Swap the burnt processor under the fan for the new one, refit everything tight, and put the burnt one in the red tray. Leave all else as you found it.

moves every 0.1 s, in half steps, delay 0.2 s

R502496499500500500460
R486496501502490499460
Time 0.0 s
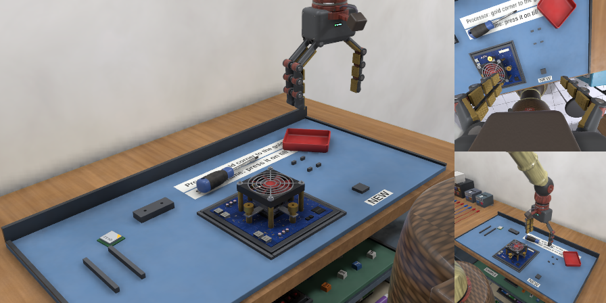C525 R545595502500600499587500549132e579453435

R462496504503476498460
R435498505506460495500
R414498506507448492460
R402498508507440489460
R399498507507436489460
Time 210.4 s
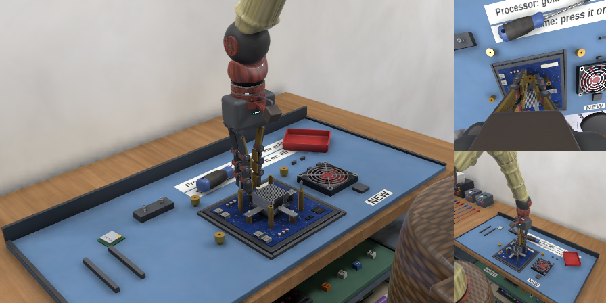C525 R507630490500600500577500563016e549474447

R502496499503386500500
R502496499503384500500
R502496499503384500500
R502496499502386499500
R502496499502386499500
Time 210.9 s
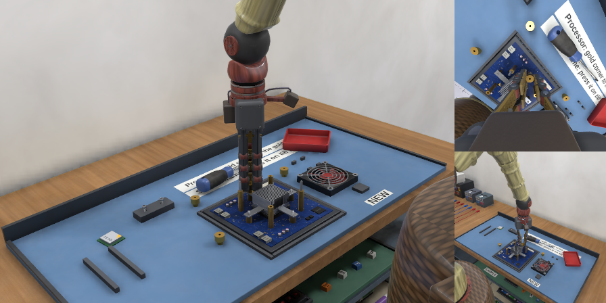C525 R506630490500600500484500599016e549474447

R502496499500386500500
R503496500500386500500
R503496500500386500500
R503496500501386502510
R503496500501386502508
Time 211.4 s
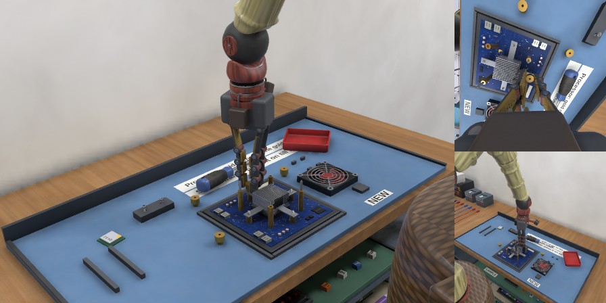C525 R506630490500600500407500536016e548474447

R503496500502394499500
R503496500502432499500
R503496500500474500500
hold
hold
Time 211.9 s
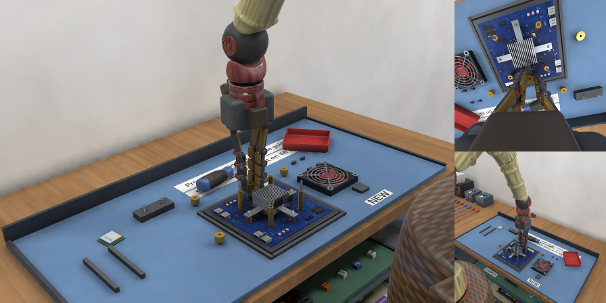C525 R506630490500600500415500448019e548474447

hold
hold
hold
R502496499501546502500
R502496499501592502500
R503496500500612500500
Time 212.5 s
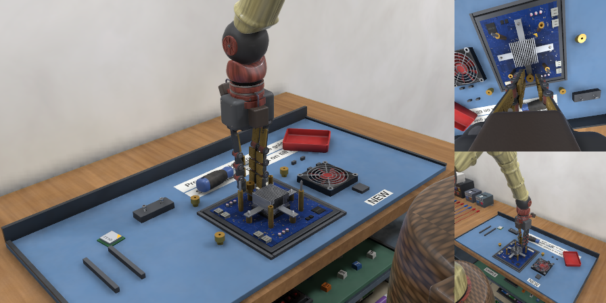C525 R506630490500600500414500449024e549474447

R503498500498614501500
R501498502498614501500
R503498500500614500500
R503496500500614500500
R503496498500614500500
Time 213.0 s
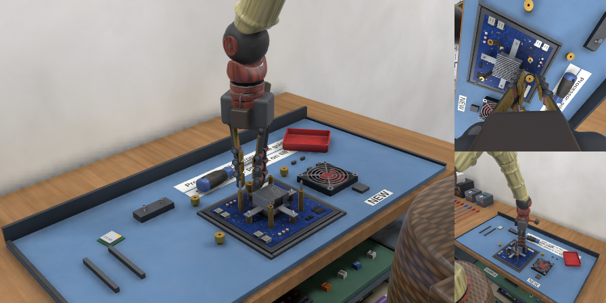C525 R506630490500600500412500547024e549474447

R504496499498614501500
R504496499498614501500
R503496500500616500500
R503496500500614500500
R502496499500614500500
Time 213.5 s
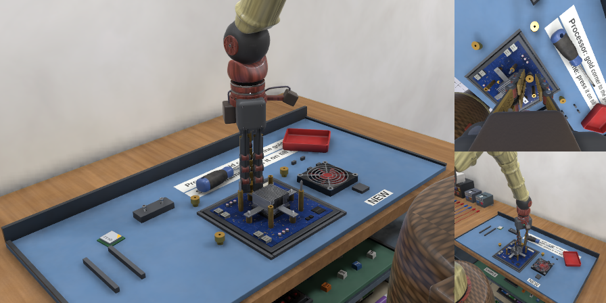C525 R506630490500600500496500600024e549474447

R503498498500614500500
R503496498500614503500
R504496499500614503500
R504496499498614501500
R502498499500614500500
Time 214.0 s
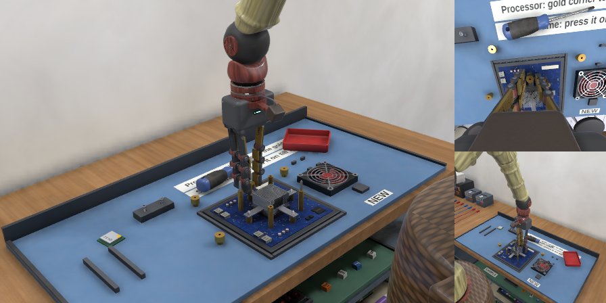C525 R507630490499600500590500544024e549474447

R502498499500614500500
R502496499498614501500
R503496498498614501500
R502496499500614500500
R502496499500614500500
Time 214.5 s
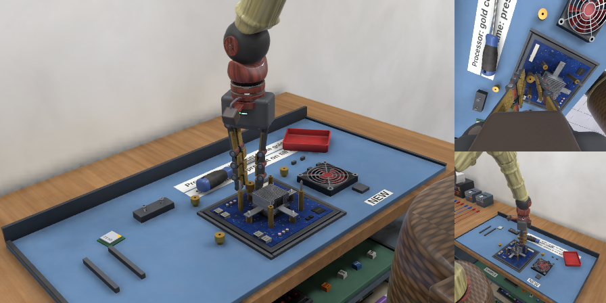C525 R506630490500600500583500445024e549474447

R502496499500614500500
R502496499498616501500
R502498499500614503484
R502498499501614502500
R503496498500606500500
